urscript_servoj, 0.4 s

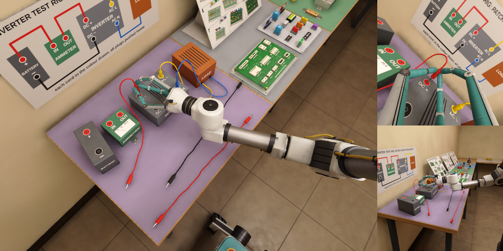R joints 9 24 -26 83 -52 -11 157, 728 -202 126, 97 17 -19, 21 -95 22, 8, tips 0 -15 199, 6 4 199, -7 4 198. Torso joints 463. Base. Camera 267 91 819, 28 -37 -88, -76 -65 3
servoj([0.1533, 0.4238, -0.4549, 1.4453, -0.9120, -0.1850, 2.7351])
rq_move(244)
set_thumb([0.000, -0.015, 0.199])
set_index([0.006, 0.004, 0.199])
set_middle([-0.007, 0.004, 0.198])
set_torso([0.463])
set_base([0.000, 0.000, 0.0000])

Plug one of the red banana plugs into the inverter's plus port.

servoj([0.1050, 0.1986, -0.1842, 1.3573, -1.0732, 0.0407, 2.6140])
rq_move(255)
set_thumb([0.001, 0.000, 0.194])
set_index([-0.002, -0.008, 0.194])
set_middle([-0.004, -0.006, 0.196])
